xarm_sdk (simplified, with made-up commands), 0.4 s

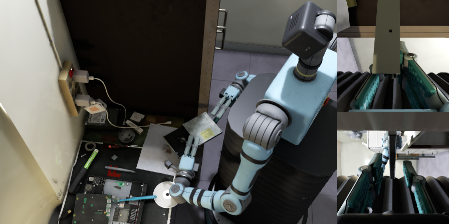R 286 -6 775, -2 100 0, 0 0 -100, 35. L 301 151 776, 33 -94 -3, 1 -3 100, 11. Camera -108 881 2258, 32 -45 -83, -82 -57 -2
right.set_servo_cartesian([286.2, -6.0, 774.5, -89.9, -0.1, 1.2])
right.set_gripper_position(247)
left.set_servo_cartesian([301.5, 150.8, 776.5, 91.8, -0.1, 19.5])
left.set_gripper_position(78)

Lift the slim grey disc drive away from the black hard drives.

right.set_servo_cartesian([285.7, 44.1, 775.9, -90.3, 0.2, 0.7])
left.set_servo_cartesian([301.3, 151.3, 777.0, 91.6, -0.1, 19.5])
left.set_gripper_position(1)
